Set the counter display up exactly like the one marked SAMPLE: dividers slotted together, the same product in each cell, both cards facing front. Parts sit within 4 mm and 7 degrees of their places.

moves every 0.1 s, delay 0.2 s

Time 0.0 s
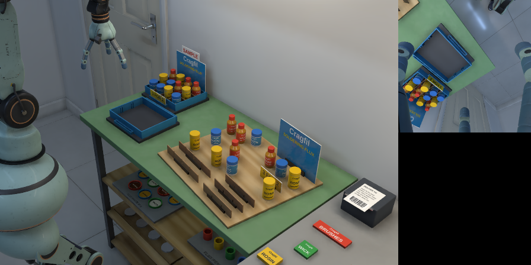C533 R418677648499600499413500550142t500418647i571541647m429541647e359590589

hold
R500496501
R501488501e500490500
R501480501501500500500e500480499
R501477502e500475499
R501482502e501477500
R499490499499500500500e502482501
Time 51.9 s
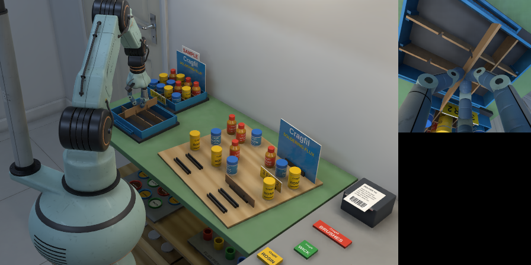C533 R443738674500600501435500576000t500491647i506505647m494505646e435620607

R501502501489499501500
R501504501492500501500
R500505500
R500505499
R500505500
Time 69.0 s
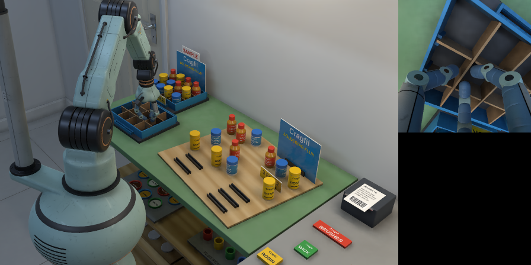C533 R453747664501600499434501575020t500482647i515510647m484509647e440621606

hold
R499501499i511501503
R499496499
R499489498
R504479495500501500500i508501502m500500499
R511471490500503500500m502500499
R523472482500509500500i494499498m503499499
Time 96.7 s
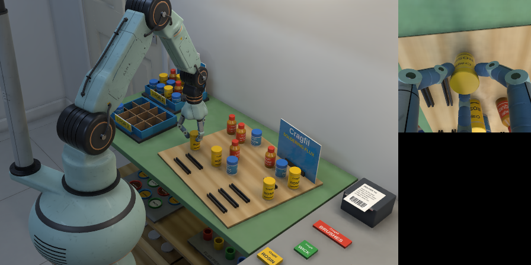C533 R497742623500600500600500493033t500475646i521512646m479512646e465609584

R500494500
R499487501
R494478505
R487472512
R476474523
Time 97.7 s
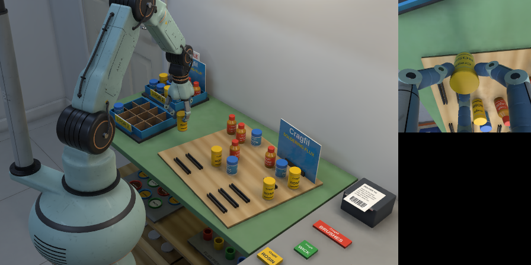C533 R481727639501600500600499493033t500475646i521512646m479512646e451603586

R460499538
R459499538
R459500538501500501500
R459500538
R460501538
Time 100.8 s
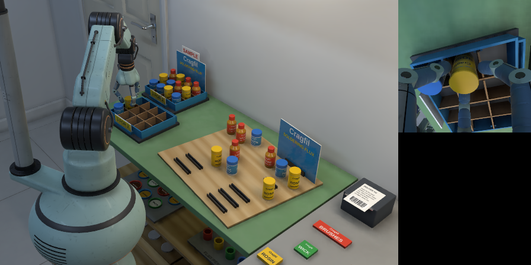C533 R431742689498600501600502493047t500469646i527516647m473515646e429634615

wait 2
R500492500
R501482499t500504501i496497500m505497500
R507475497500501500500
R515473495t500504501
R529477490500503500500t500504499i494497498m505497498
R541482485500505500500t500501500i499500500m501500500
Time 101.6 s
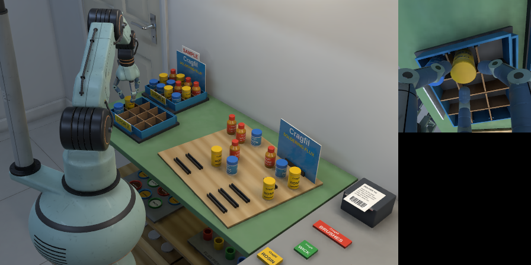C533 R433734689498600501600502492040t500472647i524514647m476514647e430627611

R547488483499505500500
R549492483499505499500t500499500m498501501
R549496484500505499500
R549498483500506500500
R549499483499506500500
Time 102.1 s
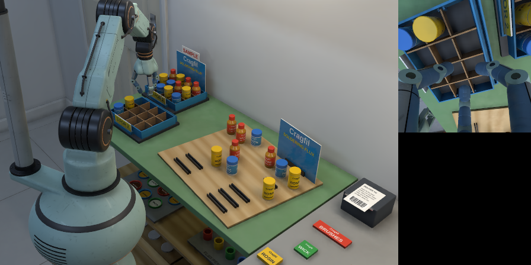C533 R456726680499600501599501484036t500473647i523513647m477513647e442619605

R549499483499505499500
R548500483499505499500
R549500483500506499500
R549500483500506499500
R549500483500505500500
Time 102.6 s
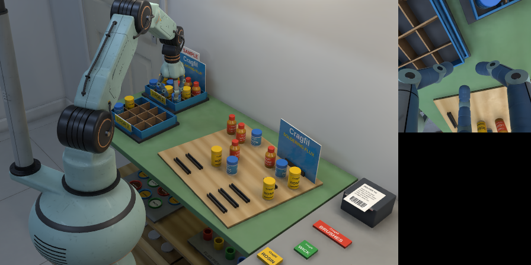C533 R482726670499600501596501473037t500473647i523513647m477513647e455619600

R549501483499505500500
R549501482499505499500
R549500483500505499500
R549501483500505499500
R549503483499506499500
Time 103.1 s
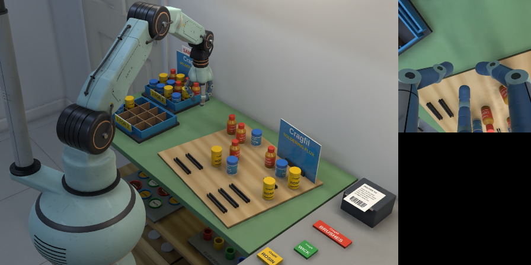C533 R509726659499600501593501464037t500473647i523513647m477513647e468622595

R547505483499505499500
R537508487500504500500
R524510491500503500500
R512507496
hold
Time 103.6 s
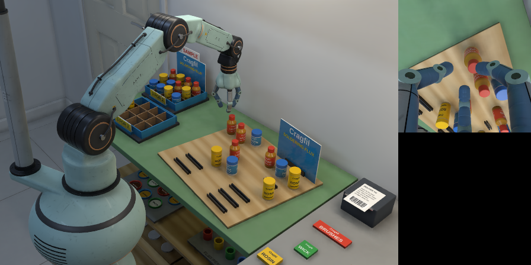C533 R532728651499600500590501455037t500473647i523513647m477513647e479631592

hold
hold
hold
R500511500
R501522500
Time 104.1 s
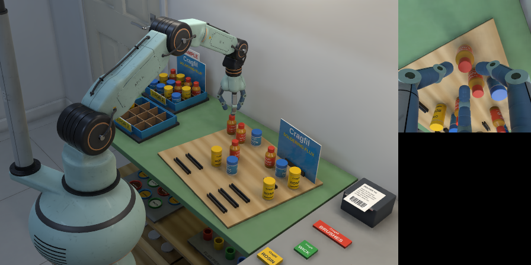C533 R534730650500600500589500455037t500473647i523513647m477513647e480631592

R501523500
R501516501
R500508500
hold
hold
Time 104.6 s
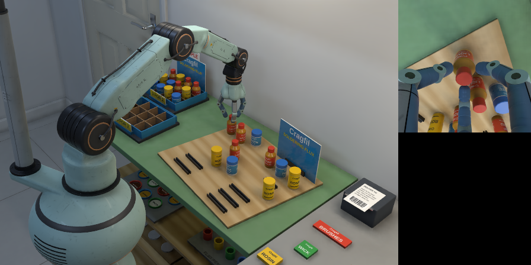C533 R534739650500600500589500455037t500473647i523513647m477513647e481636594

Rt500506500i494497500m506497500
Rt500512500i489494500m511494500
Rt500512500i490494500m511494500
Rt500503499i495497498m505497498
Rt500505497i492495495m509495495
Rt500510495i487492492m513492492
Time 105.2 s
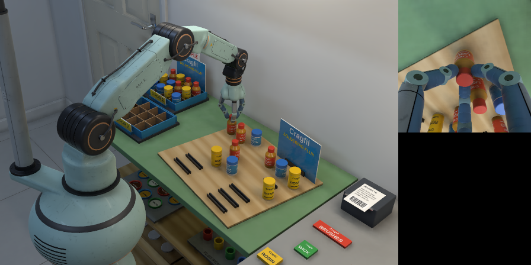C533 R534739650500600500589500455020t500482648i516509648m484509648e481636594

Rt500511494i486492492m514492492
Rt500511495i487493493
Rt500510495
hold
hold
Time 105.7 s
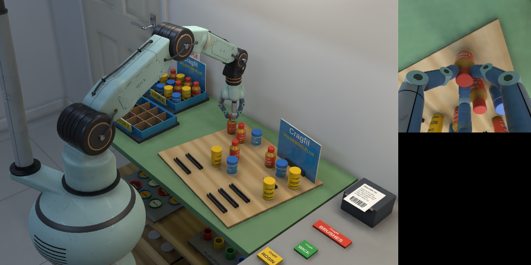C533 R534739650500600500589500455018t500483646i515509646m485509646e481636594

R500494500
R499486501
R493477503
R484473507500499500500
R470475514500497500500
R459480520500495500500
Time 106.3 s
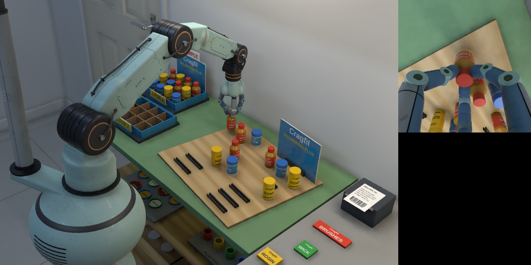C533 R532732651500600500589500455018t500483646i515509646m485509646e478631593

R453487524500494500500
R451492524500494500500
R451495524500494500500
R451497524500494501500
R451499524500494501500
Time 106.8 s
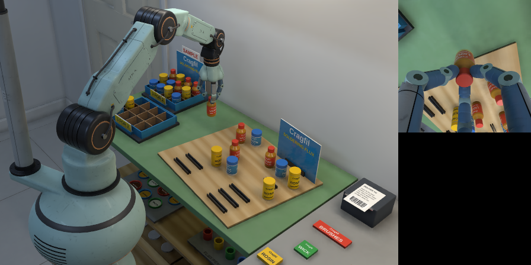C533 R509723663501600500593499464018t500483646i515509646m485509646e464623598

R450499524500494501500
R451500524500494500500
R450500524500494500500
R450500524500494501500
R451500524500494501500
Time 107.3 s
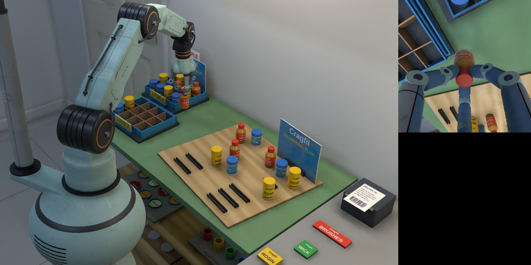C533 R482723677501600500597499475018t500483646i515509646m485509646e452624605

R451501524501494500500
R451501524501494500500
R450502524500494501500m513491493
R453504523500494501500
R463508518500496500500
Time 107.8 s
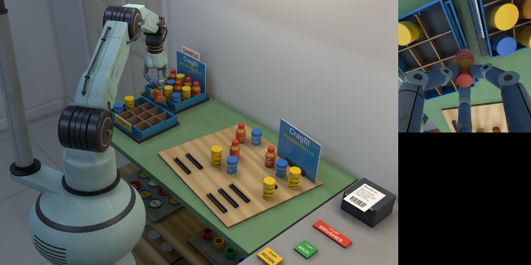C533 R455723691500600500599500487018t500483646i515509646m485509646e439631612

R475510512501497500500
R487507506
hold
hold
hold
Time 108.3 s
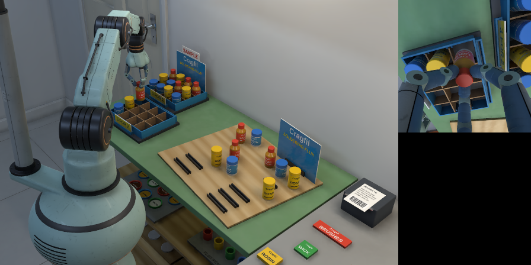C533 R441727699500600500600500493018t500482646i515508646m485508646e433638616

R501509500
R501518499
R500522499
R500520500
R500516500
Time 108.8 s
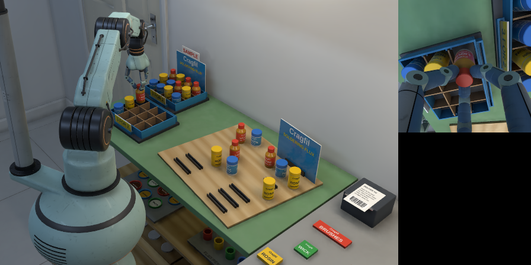C533 R441732698500600500600500493018t500482646i515508646m485508646e433640617

R500511500t500508497i491495496m510494495
R500506500t500503499i497498499m503498499
Rt500499500i501501500m499500500
R500501499t500497500i503502500m497501500
Rt500495500i504502500m496502500
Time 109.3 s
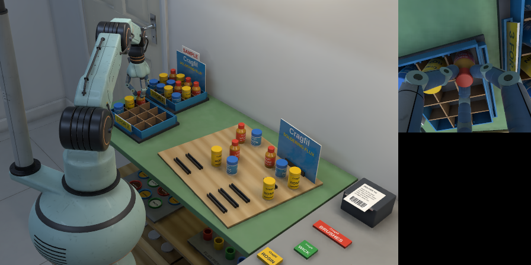C533 R441738698500600501600500493020t500482646i515509647m484509647e433643618

hold
Rt500498500
Ri502501500m498501500
Rt500499500m499501500
hold
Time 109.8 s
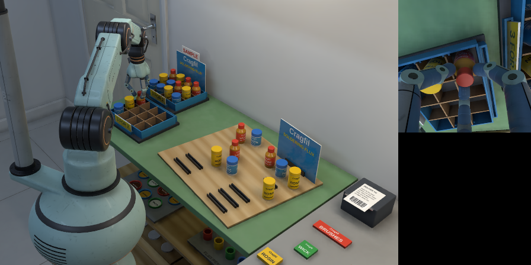C533 R441738698500600500600500493031t500476646i521512647m480511647e433643618

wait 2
R500494500
R501487500t500494500i505503500m495503500
R507479496t500489500i510506500m490506500
R515475491500499500500
R527476485500497500500
R539482479499496500500i502501500
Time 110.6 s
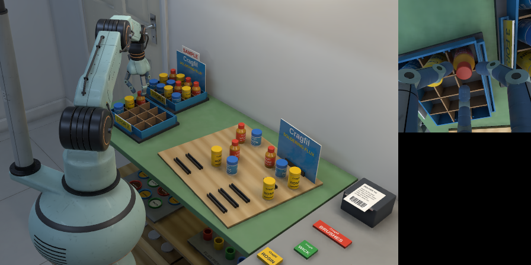C533 R443732697500600501600500493046t500468646i527515647m473515647e434636615

R545488475499496500500
R546492474499496500500
R546495474500496500500
R546498473500495500500
R547499474499495499500
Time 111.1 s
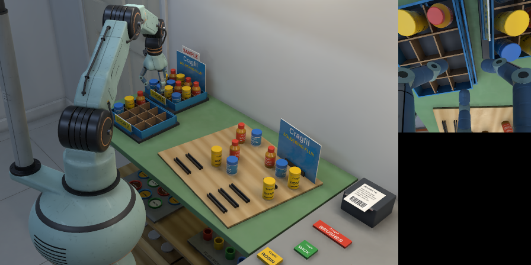C533 R465724684500600500600500500054t500465646i530517647m470517647e446624607

R546500474499496499500
R546500474500496500500
R547500474500495500500
R547499474499495499500
R546500473499495499500
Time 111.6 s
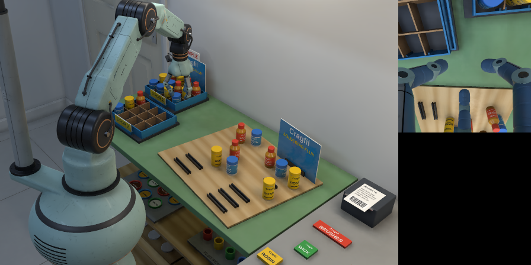C533 R490724669499600501600501509054t500465646i530517647m470517647e458620599

R546500474500496500500
R547500474500496500500
R547500474499496499500
R546501474499495499500
R546501474500495499500
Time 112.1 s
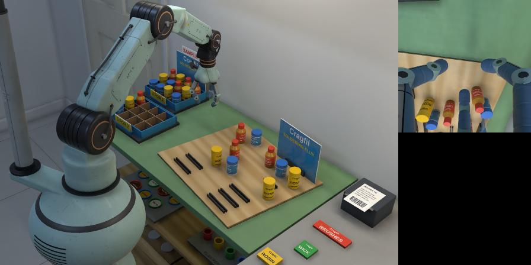C533 R515724654499600500598501518054t500465646i530517647m470517647e470620592

R546502473500496499500
R546504474500496500500
R546506474500495500500
R545511474499495499500
R542515476499496499500
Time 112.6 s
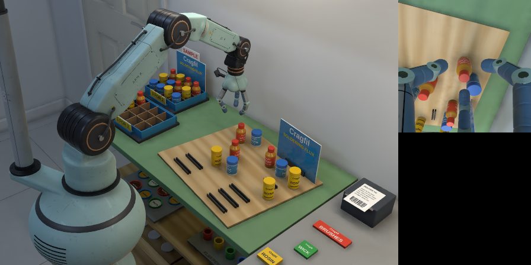C533 R540725639499600500597501526054t500465646i530517647m470517647e483626585

R529520484
R516522491
R507515496
hold
hold
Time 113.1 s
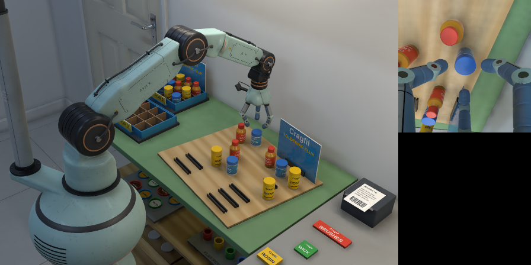C533 R555734629499600500595501531054t500465646i530517647m470517647e492636582

R499500500500499500500
hold
hold
R500508501
R499516502
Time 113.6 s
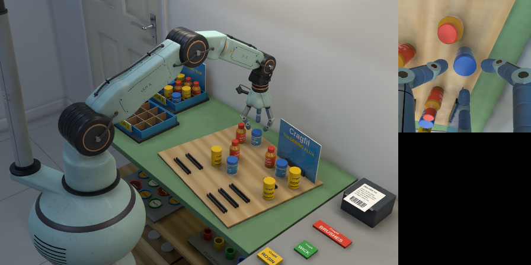C533 R556735629500600500595500532054t500465646i530517647m470517647e492636582

R499519502
R500517501
R500514500
R500510499
hold
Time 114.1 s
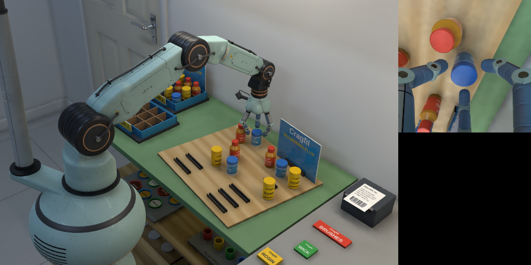C533 R555743630500600500595500531054t500465646i530517647m470517647e493641584

hold
R500500500
Rt500511500i489494500m511494500
hold
Rt500511500i490494500m510494500
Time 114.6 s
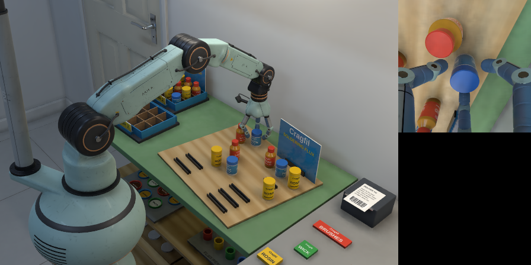C533 R555744629500600500595500531049t500468647i528516647m471516647e493642584

Rt500502499i496498498m504498498
Rt500505497i492495495m510495495
Rt500509495i487492493m515492492
Rt500506497i492496496m509495495
Rt500506498i492497497m508495496
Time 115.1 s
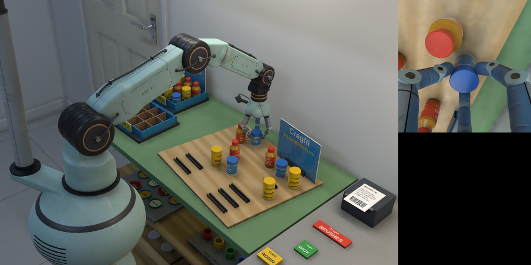C533 R555745629500600500595500531035t500474646i522512646m478513646e493642584

Rm508495497
hold
hold
R500494500
R500486500
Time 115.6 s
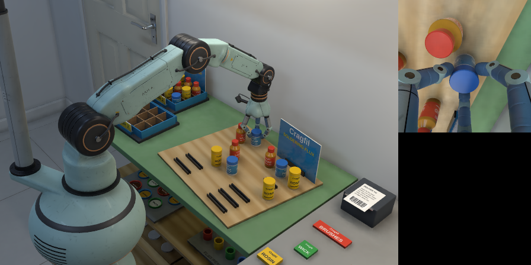C533 R555745629500600500595500531035t500474646i522512646m477513646e493642584

R499475501
R496465501
R489456503500501500500t500507498i491495497m510494496
R481453505500502500500t500508497i490494496m512493495
R470458509500503500500t500509496i489493495m513492494
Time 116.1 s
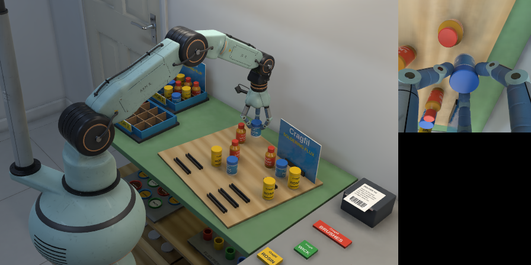C533 R553730630500600500595500531035t500474646i521512646m477513646e489632582

R461469512500504501500
R454481514500504501500t500509497
R450490515500504500500
R448496515500505501500
R447498515500505501500
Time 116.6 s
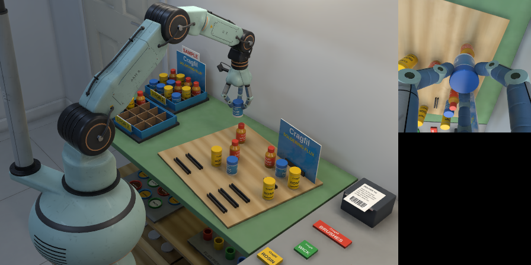C533 R532715637501600500597499524034t500474646i522512646m478513646e475614582

R447499516500504501500
R447500516500504501500
R448500515500505501500
R448500515500505500500
R447500515500505501500
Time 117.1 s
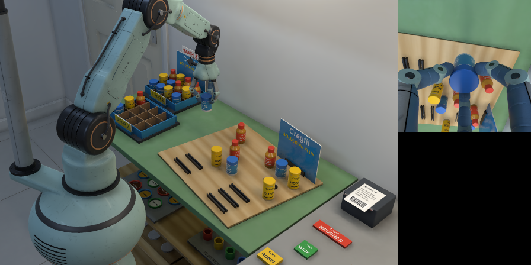C533 R503714646500600500599500515034t500474646i522512646m478513646e461607585

R448500516500505501500
R448500516500504501500
R448499515500504501500
R448499515500505501500
R447501515500505500500
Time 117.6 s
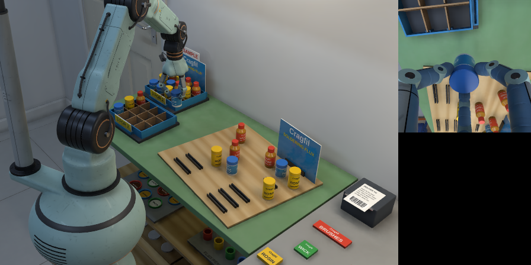C533 R475714656500600500600500507034t500474646i522512646m478513646e448603588

R447503515500504500500
R448504516500504501500
R449508516501505501500i488495495m511492495
R450513514501505501500
R454521513500504501500
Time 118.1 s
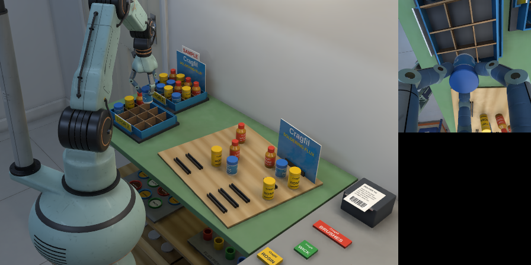C533 R446717665501600500600499497034t500474646i521512646m478512646e435605594

R461529512500503501500
R475532507
R489528504
R497516501
Rt500510496i490494495m512493495
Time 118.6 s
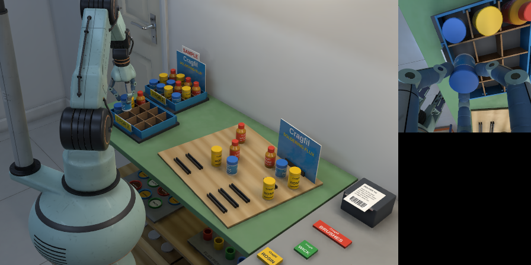C533 R429731670500600499600500493034t500474646i521512646m477512646e428614603

R500500499
hold
R501501500
R501509500501501501500
R501517500501501502500
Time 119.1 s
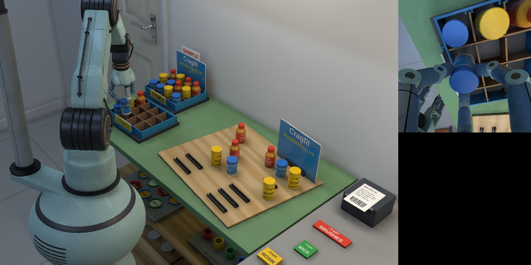C533 R429733670500600500600500493034t500475646i521512646m477512646e428614603

R501521500
R501521500500500501500
R500516500
R500511500t500507497i492495497m509494496
R500505500t500502499i497498499m503498499
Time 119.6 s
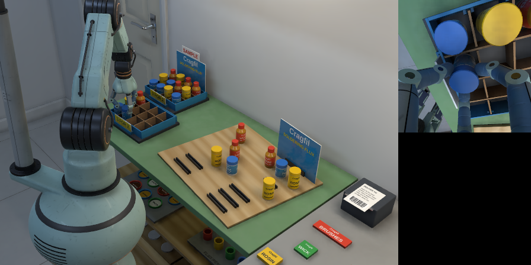C533 R429743670497600500600503492034t500475646i521512646m477512646e429620607

Rt500499500i501501500m499501500
Rt500497500i503502500m497502500
Rt500496500i503502500m497502500
hold
Ri502501500m498501500
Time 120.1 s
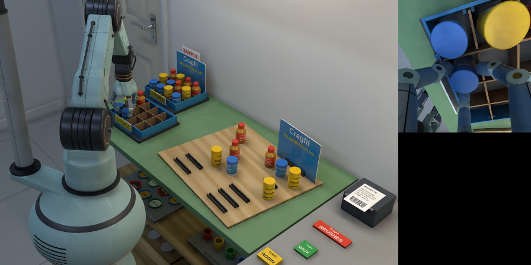C533 R429744670498600501600503492041t500471646i524514646m475514646e429621607

Ri502501500m498501500
Rt500499500i502502500
Rt500499501i502501501
Rt500499501
Rm500501500
hold
R500499500
R500493500
R501486499t500497500i502502500m498501500
R505477495
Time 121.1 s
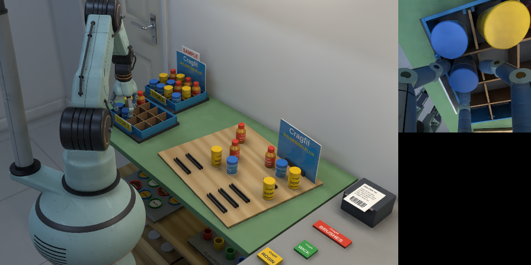C533 R429743670498600501600503492048t500468647i528516647m472516646e429620607

R513472490i502501500m498501500
R526476480
R537486471
R543493467
R544498466499500499500
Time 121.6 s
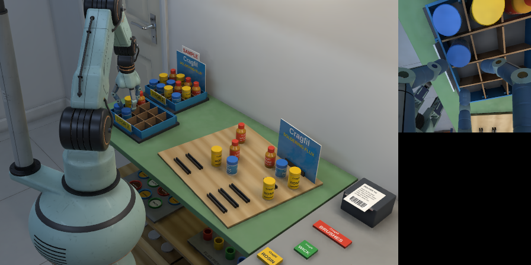C533 R437732663497600501600503492053t500465647i530517647m470517646e434609598

R543500466
R543500466
R543500466
R544500466
R544500466499500499500
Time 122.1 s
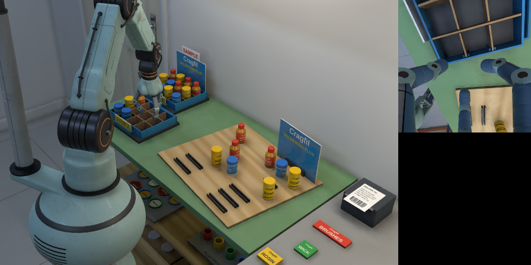C533 R460731644498600501600502492053t500465647i530517647m470517646e445602588

R543500466
R543501466
R544500466500500499500
R544500466
R544500465499500498500
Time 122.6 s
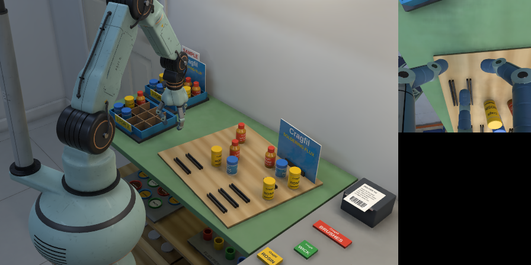C533 R484731625498600501600502492053t500465647i530517647m470517646e457600579

R544500465
R543500466
R544501466
R544502466
R543503466499500499500
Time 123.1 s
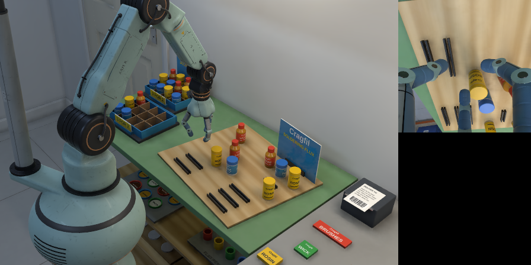C533 R507731605499600501600501492053t500465647i530517647m470517646e468600569

R541504467
R533508474
R523510482
R512507491
hold
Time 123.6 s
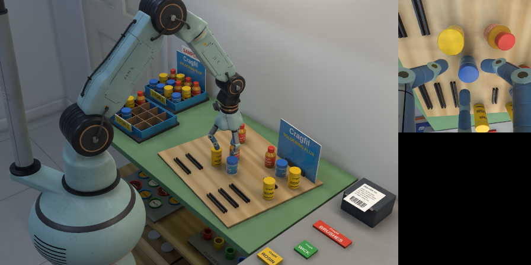C533 R527734588499600500600501492053t500465647i530517647m470517646e479604563

hold
hold
R499512499
R499523499
R500523499
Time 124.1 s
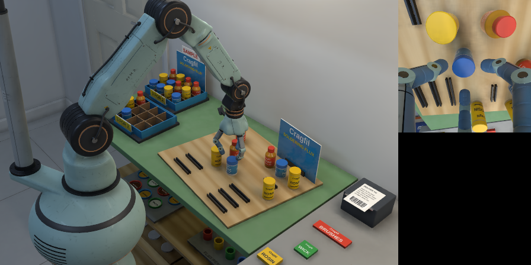C533 R529735587500600500600500492053t500465647i530517647m470517646e481606563

R500517500
R500509500
R500503500
hold
Rt500506500i494497500m505497500
